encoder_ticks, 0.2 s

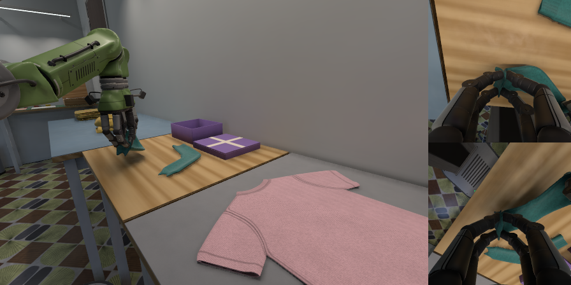R joints -42 -28 55 86 119 149 113, 324 22 81, 0 0 -100, 67 74 0, 0, tips 18 -4 148, 18 11 146, -18 6 148, -18 -9 147. L joints -7 -48 73 82 129 136 -123, 362 163 81, 0 0 -100, 19 -98 0, 0, tips 19 15 145, 18 0 145, -18 -8 148, -18 7 148. Torso joints 721. Base. Camera 242 -617 241, 51 81 -28, 84 -54 -4
1571,1735,2673,3026,3403,3742,3334,0,18,-4,148,18,11,146,-18,6,148,-18,-9,147,1968,1505,2882,2976,3512,3599,647,0,19,15,145,18,0,145,-18,-8,148,-18,7,148,721,0,0,2048

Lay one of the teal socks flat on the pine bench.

1620,1730,2673,3030,3405,3742,3323,0,18,32,121,18,-36,110,-18,-42,106,-18,39,108,1921,1566,2898,2911,3495,3624,642,0,18,-17,126,18,41,108,-18,42,106,-18,-41,106,721,0,0,2048
